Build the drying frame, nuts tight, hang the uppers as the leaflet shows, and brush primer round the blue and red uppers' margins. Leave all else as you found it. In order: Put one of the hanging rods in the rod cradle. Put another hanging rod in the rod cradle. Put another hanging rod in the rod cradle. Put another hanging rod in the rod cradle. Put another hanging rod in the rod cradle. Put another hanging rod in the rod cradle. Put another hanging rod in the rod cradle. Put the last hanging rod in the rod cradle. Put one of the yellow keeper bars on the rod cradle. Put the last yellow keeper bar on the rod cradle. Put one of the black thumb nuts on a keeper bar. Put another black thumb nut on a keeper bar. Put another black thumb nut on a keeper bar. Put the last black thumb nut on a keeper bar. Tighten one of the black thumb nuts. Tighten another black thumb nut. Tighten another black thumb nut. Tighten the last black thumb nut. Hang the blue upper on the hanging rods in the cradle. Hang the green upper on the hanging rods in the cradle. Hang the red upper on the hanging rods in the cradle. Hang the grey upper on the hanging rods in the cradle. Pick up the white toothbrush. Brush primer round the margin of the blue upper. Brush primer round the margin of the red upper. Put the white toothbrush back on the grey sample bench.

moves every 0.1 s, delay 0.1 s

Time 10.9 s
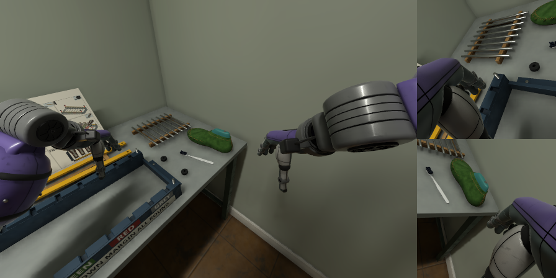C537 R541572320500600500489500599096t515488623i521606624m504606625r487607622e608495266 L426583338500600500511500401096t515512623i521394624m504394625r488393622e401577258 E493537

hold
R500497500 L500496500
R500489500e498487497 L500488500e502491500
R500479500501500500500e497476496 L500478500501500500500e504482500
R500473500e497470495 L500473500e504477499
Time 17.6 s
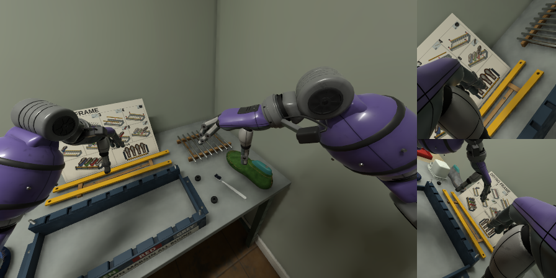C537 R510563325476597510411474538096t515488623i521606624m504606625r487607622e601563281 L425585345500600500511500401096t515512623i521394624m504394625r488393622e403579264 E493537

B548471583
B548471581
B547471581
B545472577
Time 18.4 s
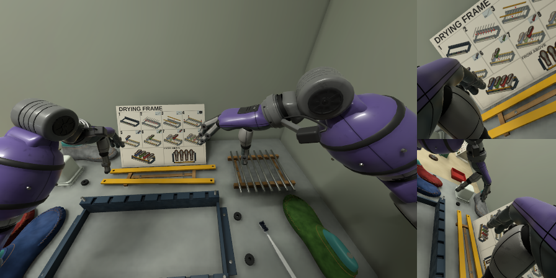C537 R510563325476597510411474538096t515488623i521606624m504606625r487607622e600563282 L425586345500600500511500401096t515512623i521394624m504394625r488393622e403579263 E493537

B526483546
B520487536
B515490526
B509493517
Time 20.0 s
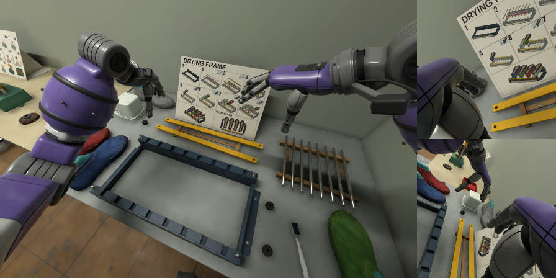C552 R538558321480597517427474564096t515488623i521606624m504606625r487607622e612558256 L463581366500600500480500402096t515512623i521394624m504394625r488393622e418575295 E511553

hold
hold
hold
hold
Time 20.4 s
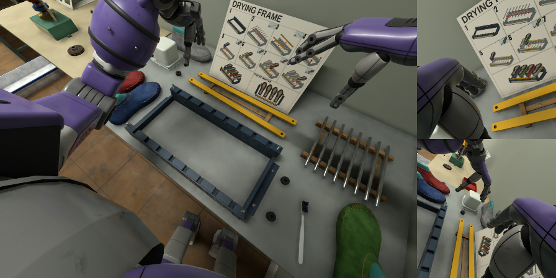C563 R555556314484597521442474577096t515488623i521606624m504606625r487607622e614556235 L491579373500600500461500408096t515512623i521394624m504394625r488393622e432572313 E523563

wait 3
E507496
E529484
E561468
E589453
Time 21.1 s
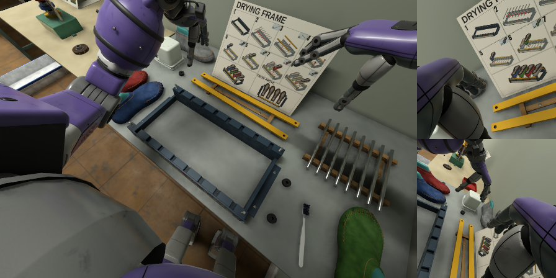C562 R558556311485597521445474579096t515488623i521606624m504606625r487607622e614556231 L495579373500600500458500409096t515512623i521394624m504394625r488393622e434572315 E525562

E600447
E590452
E560468
hold
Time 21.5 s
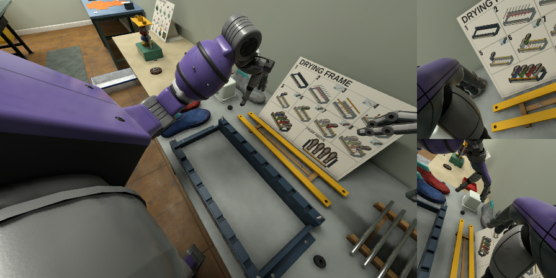C550 R581559282494597525478474594096t515488623i521606624m504606625r487607622e603559187 L546582363500600500427500432096t515512623i521394624m504394625r488393622e468575331 E547550

hold
hold
hold
hold
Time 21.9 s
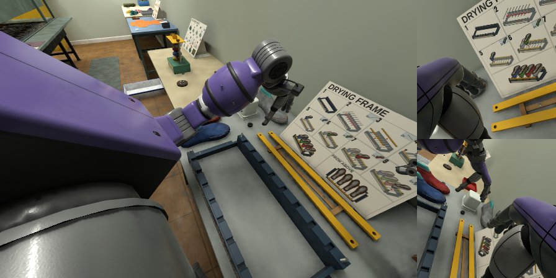C547 R586560273497597526489474596096t515488623i521606624m504606625r487607622e597560175 L560583356500600500420500440096t515512623i521394624m504394625r488393622e479576334 E553547

hold
E499500
E486504
E461512
E428523
E395533
